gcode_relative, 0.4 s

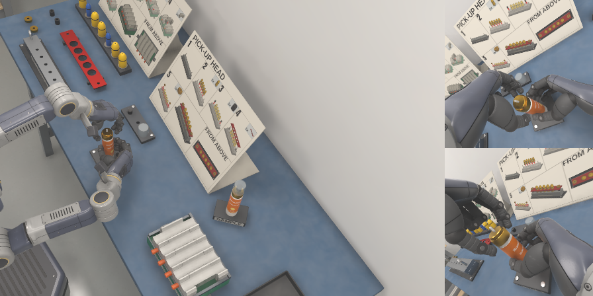R 479 -88 938, 6 95 -29, 100 -6 0, 28, tips 15 25 124, 21 68 125, 3 69 125, -13 67 122, -28 65 109. L 479 -84 995, -1 -1 -100, -100 -1 1, 42, tips 15 -18 124, 24 -75 125, 6 -75 125, -10 -40 66, -22 -39 60. Base. Camera 57 -897 2268, 44 38 -82, 78 -60 14

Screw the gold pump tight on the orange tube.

T1 G91 G1 X0.0 Y0.0 Z0.0 A0.0 B0.0 C0.0 S13.1
T2 G91 G1 X0.3 Y1.1 Z-0.3 A0.0 B0.0 C40.2 S38.5
T2 M100 (thumb) 0.0 -3.9 0.0
T2 M100 (index) -0.7 3.1 0.0
T2 M100 (middle) 1.0 3.1 0.0
